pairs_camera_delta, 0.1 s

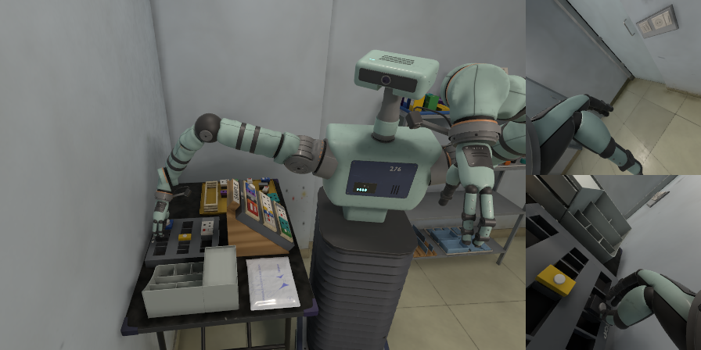R -369 207 1117, -12 87 48, -13 46 -88, 16, tips 12 25 104, 18 54 105, 3 53 105. L 300 67 475, -1 88 47, 12 -47 88, 81, tips 13 10 103, 18 -89 104, 3 -90 105. Base. Camera 783, 1 -88 -47

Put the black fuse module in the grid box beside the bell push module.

R: position x=+0 y=+1 z=+0 rotation rx=-0.4 ry=+17.8 rz=+7.6 grip=-1 thumb thumb_x=+0 thumb_y=-1 thumb_z=+0 index index_x=+0 index_y=+0 index_z=+0 middle middle_x=+0 middle_y=+0 middle_z=+0 | L: position x=+0 y=+0 z=+0 | base forward=+0 left=+0 turn_left=+0.0
